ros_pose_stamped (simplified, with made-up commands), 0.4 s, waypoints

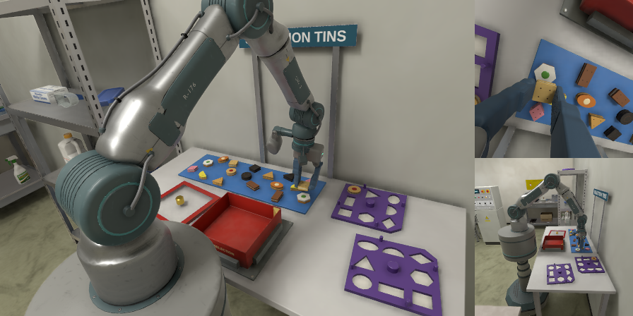R 569 -200 57, 1 9 -100, 13 99 9, 33. Base. Camera -234 -356 611, 80 37 -48, 36 -93 -11
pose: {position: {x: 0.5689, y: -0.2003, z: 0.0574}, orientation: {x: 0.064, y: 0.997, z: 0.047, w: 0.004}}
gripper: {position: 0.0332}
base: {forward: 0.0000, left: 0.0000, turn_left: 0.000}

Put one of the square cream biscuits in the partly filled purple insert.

pose: {position: {x: 0.5323, y: -0.2895, z: 0.0572}, orientation: {x: 0.075, y: 0.996, z: 0.047, w: 0.004}}
gripper: {position: 0.0306}
